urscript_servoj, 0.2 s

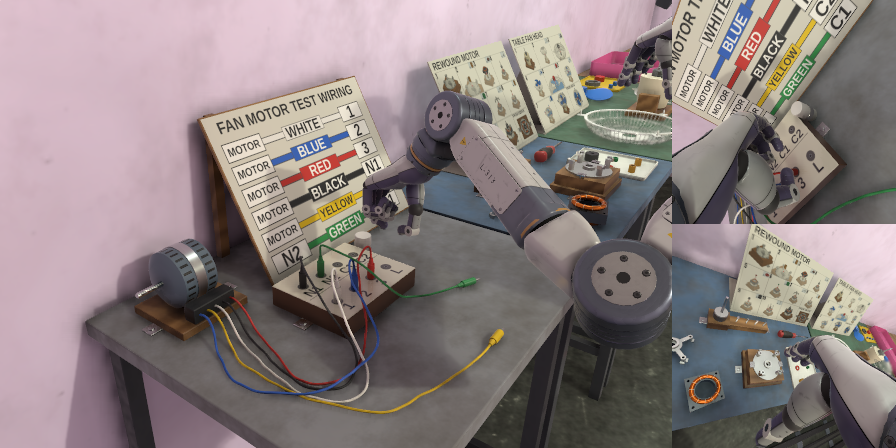R joints 101 15 -86 104 -115 93 -92, 519 43 1073, 0 0 -100, 100 0 0, 96, tips 15 -12 123, 21 106 124, 4 106 125, -13 107 122, -28 104 102. L joints -15 53 35 107 37 -85 11, 397 616 902, -17 17 -97, -90 -43 8, 13, tips 17 -27 106, 17 -67 108, 7 -43 74, -10 -40 66, -22 -39 60. Torso joints 679. Camera -381 954 1326, 86 -27 -43, -30 -95 0
servoj([1.7564, 0.2538, -1.4995, 1.8190, -2.0136, 1.6299, -1.6047]) # right
rq_move(0) # right
set_thumb([0.015, -0.012, 0.123]) # right
set_index([0.021, 0.106, 0.124]) # right
set_middle([0.004, 0.106, 0.125]) # right
set_ring([-0.013, 0.107, 0.122]) # right
set_little([-0.028, 0.104, 0.102]) # right
servoj([-0.2621, 0.9223, 0.6166, 1.8732, 0.6516, -1.4867, 0.1961]) # left
rq_move(221) # left
set_thumb([0.017, -0.027, 0.106]) # left
set_index([0.017, -0.067, 0.108]) # left
set_middle([0.007, -0.043, 0.074]) # left
set_ring([-0.010, -0.040, 0.066]) # left
set_little([-0.022, -0.039, 0.060]) # left
set_torso([0.679])

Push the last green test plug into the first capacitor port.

servoj([-0.2855, 0.8424, 0.7228, 1.8857, 0.7963, -1.4820, 0.1250]) # left
rq_move(220) # left
set_index([0.018, -0.067, 0.108]) # left
set_little([-0.021, -0.039, 0.059]) # left
